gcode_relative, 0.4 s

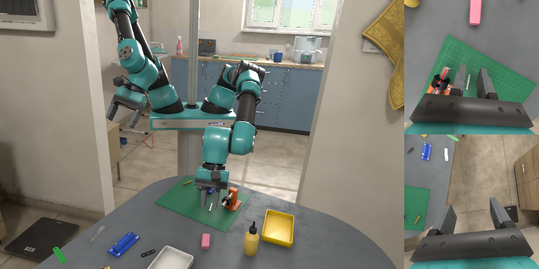R 646 -294 224, 50 -38 -78, -32 -92 24, 69. L 862 -18 37, 39 -12 -91, -30 -95 0, 25. Camera 1518 -137 536, -91 12 -39, 12 99 4

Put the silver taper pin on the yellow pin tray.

T1 G91 G1 X0.1 Y0.0 Z0.0
T2 G91 G1 X2.3 Y0.5 Z-4.1 A0.1 B0.3 C-0.7 S25.1
